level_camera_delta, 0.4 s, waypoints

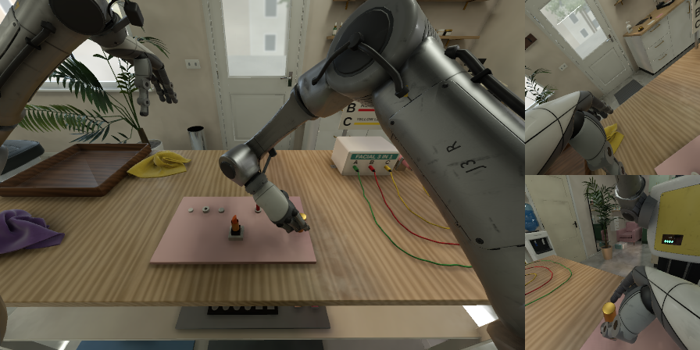R 107 386 325, 61 77 18, 32 -3 -95, 24, tips 14 23 135, 16 79 136, 7 47 80, -11 43 71. L -264 119 478, 0 100 0, -5 0 -100, 104, tips 9 10 133, 25 -112 135, 7 -113 135, -11 -113 131. Camera 449, 0 59 81, 100 0 0

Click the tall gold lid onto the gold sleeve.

R501436503491500530501t500500500i500500500m500500500r500500501 L500500500500500500500
